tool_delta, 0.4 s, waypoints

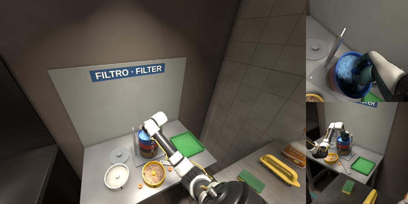R -31 598 563, 0 100 0, -48 0 88, 16, tips 15 30 124, 24 62 126, 6 61 125, -10 40 61, -21 40 55. Base. Camera 790, 0 52 85, 100 0 0

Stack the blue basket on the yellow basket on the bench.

R508476477500500504485t502514496i498493498m500494498r500500497l500501497 B500500500
